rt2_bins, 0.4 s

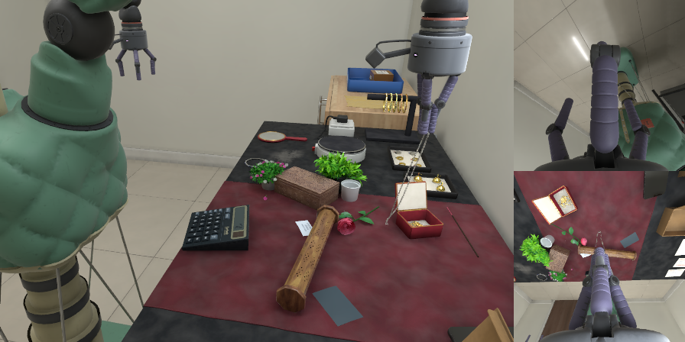R 31 -799 281, 2 -3 -100, -87 -50 -1, 2. L 544 -2 234, 0 0 -100, 0 -100 0, 102. Camera -617 -648 477, 89 19 -42, 21 -98 0

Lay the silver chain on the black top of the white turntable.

0 181 140 154 126 127 128 254 128 128 128 128 128 128 0
